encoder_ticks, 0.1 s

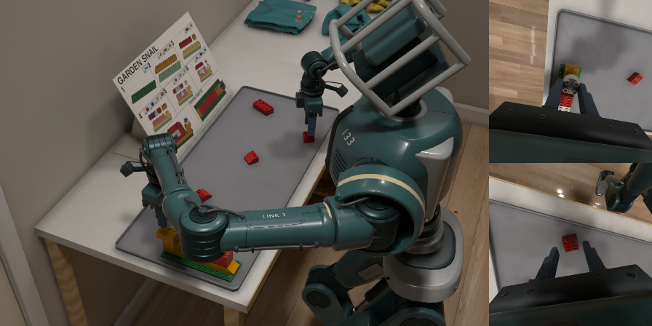R joints 81 102 -103 131 -102 73 12, 260 -408 55, 0 0 -100, -31 95 0, 46. L joints 91 25 -97 83 91 -84 46, 517 103 117, 1 1 -100, -20 -98 -1, 30. Torso joints 358. Base. Camera 73 1073 1188, 19 -73 -65, -97 -25 -1
2972,3208,881,3535,883,2879,2190,46,3087,2334,943,2993,3087,1093,2572,30,358,0,0,2048

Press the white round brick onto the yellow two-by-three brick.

2973,3208,881,3534,883,2879,2190,46,3075,2326,940,2977,3079,1103,2563,19,358,0,0,2048
